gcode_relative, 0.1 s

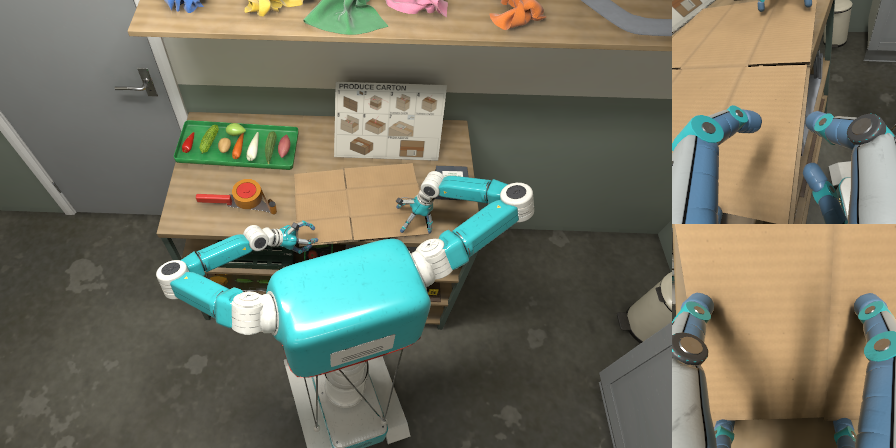R 348 -374 22, 6 17 -98, 53 -84 -12, 126, tips 0 -73 123, 73 0 123, 0 73 123, -73 0 123. L 371 18 51, 5 -88 -48, -82 -31 49, 104, tips 0 32 123, 32 0 123, 0 -86 113, -32 0 123. Base. Camera -575 224 1642, 51 -16 -84, -30 -95 0

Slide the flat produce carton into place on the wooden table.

T1 G91 G1 X1.2 Y3.4 Z-0.1 A0.0 B0.0 C0.0 S117.3
T2 G91 G1 X1.0 Y3.5 Z0.1 A0.0 B0.0 C0.0 S102.5
